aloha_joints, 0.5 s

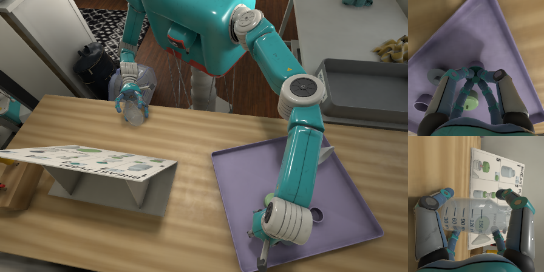R joints 29 22 -44 115 15 -32 65, 470 36 53, 62 77 -15, 62 -37 69, 96, tips 0 -57 123, 53 0 123, 0 53 123, -53 0 123. L joints 71 75 -71 43 -81 85 -46, 509 646 47, 1 0 -100, 87 -49 1, 13, tips 0 13 123, 14 0 122, 0 -14 122, -14 0 122. Torso joints 324. Base. Camera 629 558 663, -36 -33 -87, -63 77 -3
[1.241, 1.313, -1.240, 0.750, -1.412, 1.475, -0.807, 0.11, 0.000, 0.013, 0.123, 0.014, 0.000, 0.122, 0.000, -0.014, 0.122, -0.014, 0.000, 0.122, 0.499, 0.383, -0.765, 2.004, 0.254, -0.564, 1.128, 0.76, 0.000, -0.057, 0.123, 0.053, 0.000, 0.123, 0.000, 0.053, 0.123, -0.053, 0.000, 0.123, 0.324, 0.000, 0.000, 0.000]

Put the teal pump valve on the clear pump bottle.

[1.242, 1.313, -1.240, 0.749, -1.412, 1.476, -0.808, 0.00, 0.000, -0.014, 0.102, -0.022, 0.000, 0.092, 0.000, 0.022, 0.092, 0.022, 0.000, 0.092, 0.496, 0.384, -0.767, 1.999, 0.254, -0.557, 1.126, 0.66, 0.000, -0.054, 0.123, 0.045, 0.000, 0.123, 0.000, 0.042, 0.123, -0.049, 0.000, 0.124, 0.324, 0.000, 0.000, 0.000]
